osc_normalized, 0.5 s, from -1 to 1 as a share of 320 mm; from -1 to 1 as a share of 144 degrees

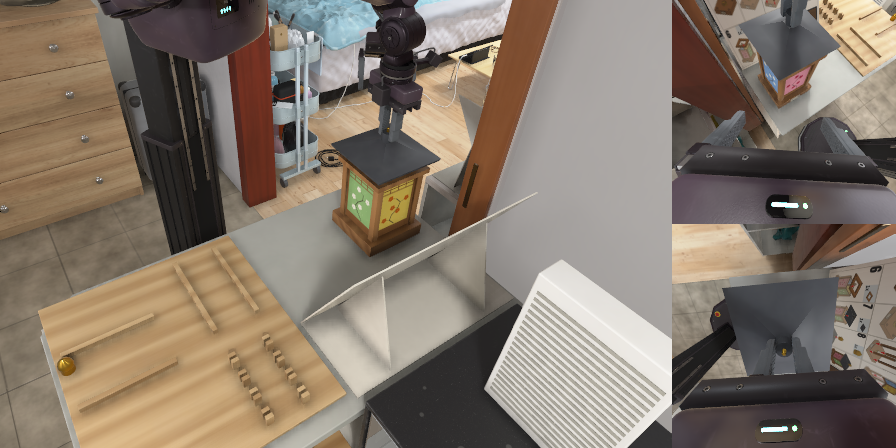R 505 12 268, 0 0 -100, 90 -44 0, 23. L 411 201 267, 29 -58 -76, -90 -44 0, 110. Base. Camera 826 -838 814, -34 66 -67, 87 49 4

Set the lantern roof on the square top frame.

[0.003, -0.002, -0.033, 0.000, 0.000, 0.000, 1.00, 0.000, 0.000, 0.000, 0.000, 0.000, 0.000, -1.00, 0.000, 0.000, 0.000]
